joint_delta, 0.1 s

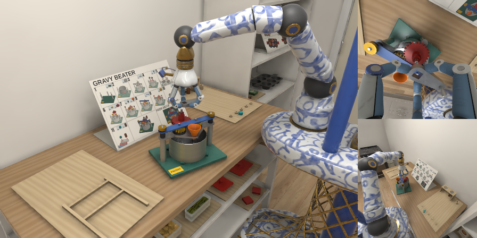R joints -77 38 -45 78 26 74 133, 401 395 1084, 1 -2 -100, -20 -98 1, 33, tips 0 -24 132, 23 12 132, -21 13 132. Torso joints 584. Base. Camera -197 1098 1526, 59 -66 -47, -75 -67 0

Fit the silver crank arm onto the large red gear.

R499538482463508522519485t500502500i488497493m511498494 T499
